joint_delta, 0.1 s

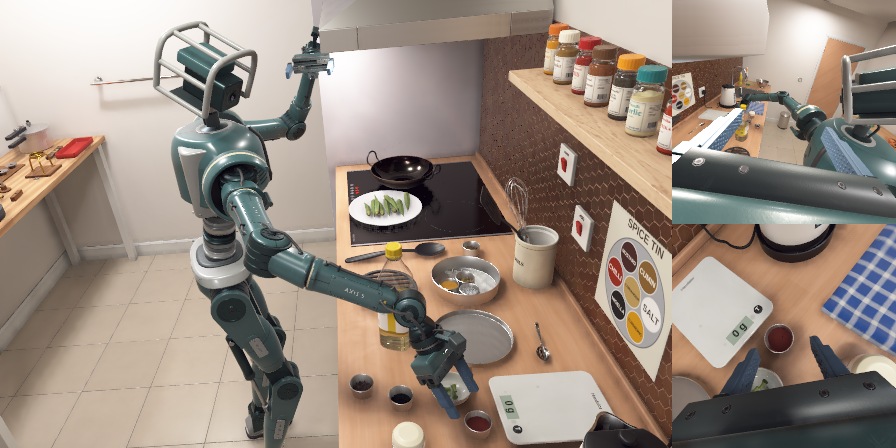R joints 88 93 -109 61 80 -42 -145, 346 -810 991, 30 -47 -83, -83 -55 2, 70. L joints 72 28 -19 103 -45 78 -22, 331 65 1447, -37 -93 -7, -93 37 -1, 110. Torso joints 486. Base. Camera -41 -1429 1805, 23 84 -49, 95 -31 -9

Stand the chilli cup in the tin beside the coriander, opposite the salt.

R491466495449536521459500
